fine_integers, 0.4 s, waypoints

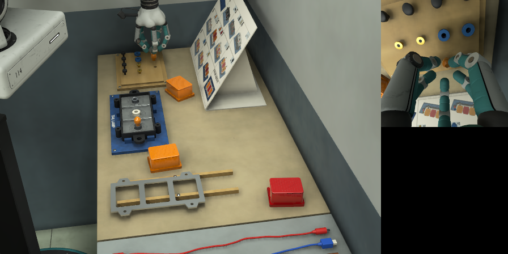R 252 637 70, 0 -1 -100, 70 72 -1, 32, tips 0 -24 147, 23 -7 146, 14 20 146, -14 19 147, -23 -7 147. Base. Camera 802 -985 901, -21 80 -57, 97 23 -3
25169,63700,7013,-11844,-29088,100,3219,0,-2424,14668,2295,-712,14610,1430,1956,14626,-1380,1940,14663,-2283,-743,14666,0,0,0

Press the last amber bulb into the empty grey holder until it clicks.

25083,64160,6470,-11846,-29061,-5,3209,0,-2434,14668,2308,-708,14607,1429,1970,14623,-1393,1944,14659,-2248,-782,14664,0,-6,-1
